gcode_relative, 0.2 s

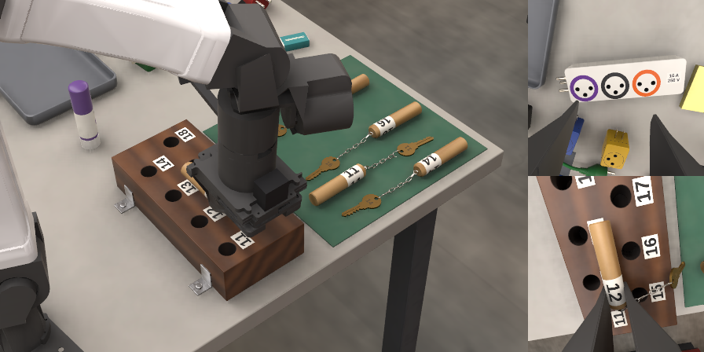R 299 -368 73, 3 12 -99, 99 -14 1, 17. L 398 297 105, -6 0 -100, 0 100 0, 75. Camera -132 -889 762, 49 52 -70, 70 -71 -3

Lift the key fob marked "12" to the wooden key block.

T1 G91 G1 X-0.5 Y-1.7 Z-9.1 A0.2 B0.4 C0.1 S31.8
